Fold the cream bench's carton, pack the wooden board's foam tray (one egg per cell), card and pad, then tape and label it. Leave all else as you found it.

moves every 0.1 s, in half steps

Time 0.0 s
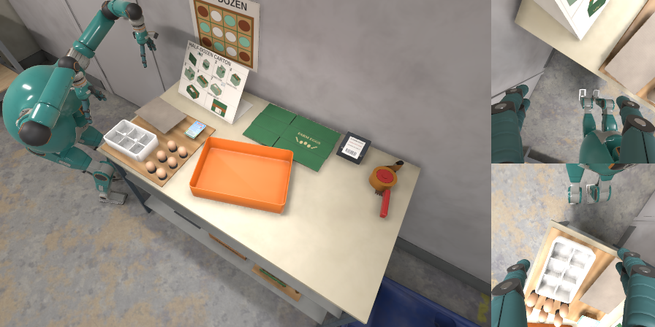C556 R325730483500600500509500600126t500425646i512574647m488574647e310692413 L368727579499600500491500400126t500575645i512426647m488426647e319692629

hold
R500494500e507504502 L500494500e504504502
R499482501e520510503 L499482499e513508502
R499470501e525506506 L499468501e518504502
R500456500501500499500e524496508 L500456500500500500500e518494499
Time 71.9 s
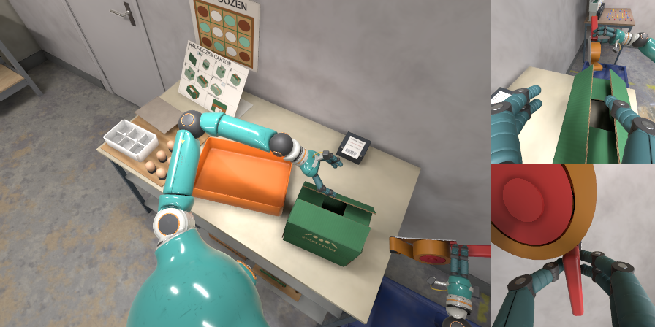C556 R666725313539492592447416515016t500483644i512515645m488516645e581753222 L571702368580557481471509405095t500557645i512445646m488444646e454673405

B480530459
B481527464
B483523469
B486519473
B489515478
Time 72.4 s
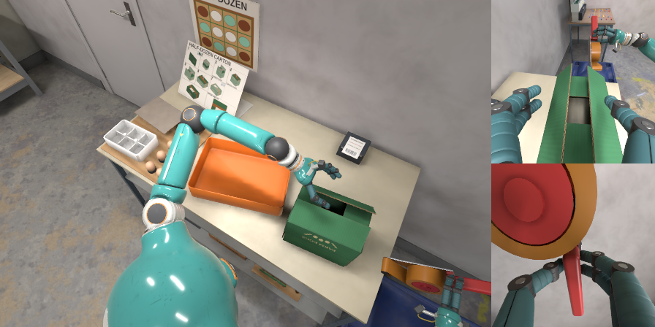C556 R653725290551492585450416522016t500483644i512515645m488516645e557753212 L566702358577557471459509409095t500557645i512445646m488444646e456673411

B492511484
B495507491
hold
hold
hold
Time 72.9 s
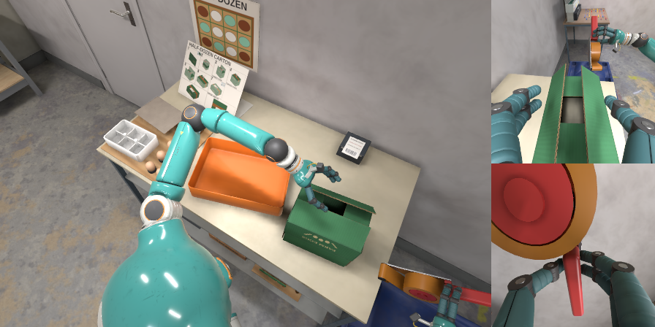C556 R650725285554492584451416524016t500483644i512515645m488516645e551753210 L565703356576557468456509411095t500557645i512445646m488444646e456673412

hold
hold
R511494517486508511500
R525494535470516520500
R529492536473522521500
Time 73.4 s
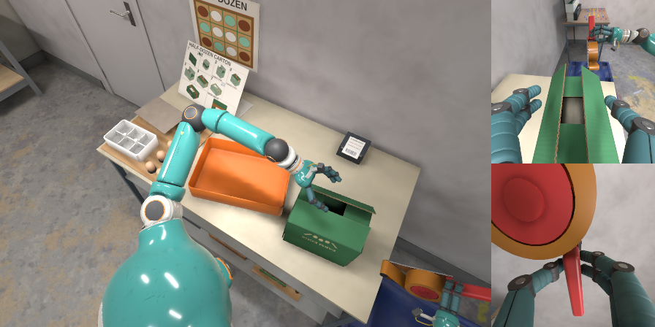C556 R652725288558501582456416532016t500483644i512515645m488516645e555743207 L565703356576557468456509411095t500557645i512445646m488444646e456673412

R526498533480526519500
R527498535488530514500
R532496536498532510500
R533500540504534507500
R533496543511534500500
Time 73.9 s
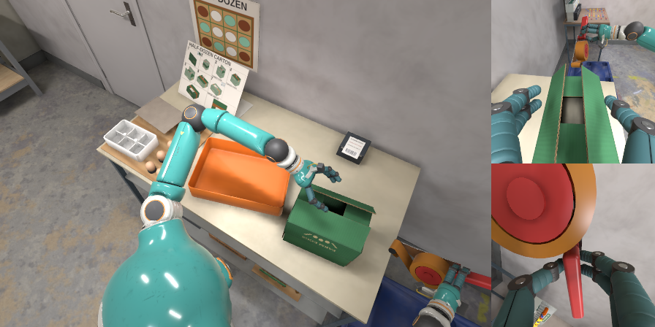C556 R662726298578520559481417553016t500483644i512515645m488516645e562736216 L565703356576557468456509411095t500557645i512445646m488444646e456673412

R530498549521534491500
R521502551526528481500
R507506554528512471500
R490508548522492468500
R472508532513474471500
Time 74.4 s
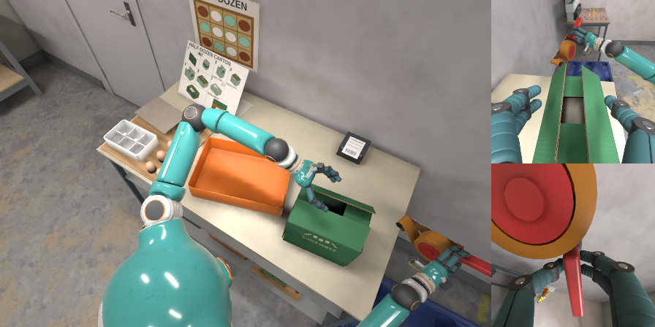C556 R666726312587492549470412538016t500483644i512515645m488516645e557753241 L565703356576557468456509411095t500557645i512445646m488444646e456673412

R460500513506462478500
R449498502499454487500
R444498496490450498500
R445502492484452510500
R461504488486466514500
